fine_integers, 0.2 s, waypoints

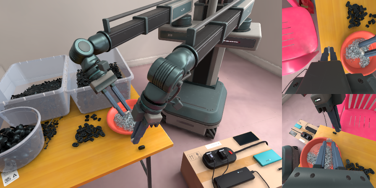R 884 -95 729, 8 65 -75, 93 -32 -18, 16. L 941 -22 687, 19 -31 -93, -63 -76 13, 6. Camera 1203 170 1102, -68 -42 -60, -48 87 -6
88375,-9526,72875,-21072,-13959,-6212,1572,94096,-2220,68661,27125,-9429,4229,647

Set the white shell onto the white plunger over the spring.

88213,-8732,72933,-21013,-13993,-6066,0,93032,-1136,69429,26524,-7377,3852,41
